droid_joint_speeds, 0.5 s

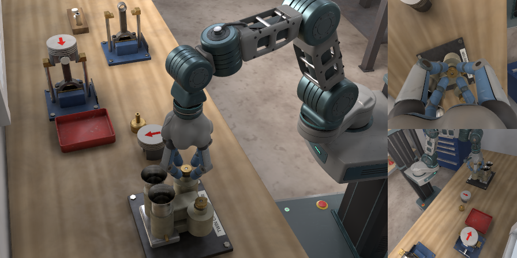R joints -35 15 19 86 0 75 -103, 576 235 134, 0 0 -100, -55 83 0, 33, tips 0 -26 157, 26 0 157, 0 26 157, -26 0 157. Torso joints 538. Camera 713 950 875, -16 -74 -65, -98 18 3

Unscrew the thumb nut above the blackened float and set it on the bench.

[-0.27, 0.37, 0.06, -0.09, 0.01, 0.02, 2.06, 0.79, 0.000, 0.000, 0.000, 0.000, 0.000, 0.000, 0.000, 0.000, 0.000, 0.000, 0.000, 0.000, 0.000]
